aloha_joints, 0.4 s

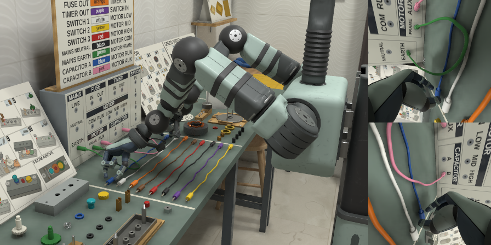R joints 125 -6 34 97 64 8 -8, 555 -171 19, 0 -59 -80, 100 0 0, 11, tips 12 23 105, 13 56 106, 5 36 62, -8 34 55. L joints 126 1 33 102 63 13 -11, 555 211 20, 1 59 -81, -100 1 -1, 10, tips 12 -23 105, 13 -56 105, 5 -36 62, -8 -34 55. Torso joints 659. Base. Camera -43 1190 566, 34 -88 -32, -93 -37 3
[2.198, 0.023, 0.576, 1.774, 1.095, 0.228, -0.191, 0.13, 0.012, -0.023, 0.105, 0.013, -0.056, 0.105, 0.005, -0.036, 0.062, -0.008, -0.034, 0.055, 2.187, -0.108, 0.593, 1.702, 1.112, 0.132, -0.137, 0.13, 0.012, 0.023, 0.105, 0.013, 0.056, 0.106, 0.005, 0.036, 0.062, -0.008, 0.034, 0.055, 0.659, 0.000, 0.000, 0.000]

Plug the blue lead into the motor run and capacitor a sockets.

[2.170, 0.029, 0.582, 1.767, 1.103, 0.251, -0.187, 0.13, 0.012, -0.022, 0.105, 0.012, -0.056, 0.105, 0.005, -0.036, 0.062, -0.008, -0.034, 0.055, 2.165, -0.114, 0.584, 1.696, 1.108, 0.146, -0.125, 0.13, 0.012, 0.022, 0.104, 0.013, 0.056, 0.106, 0.005, 0.037, 0.062, -0.008, 0.034, 0.055, 0.659, 0.000, 0.000, 0.000]
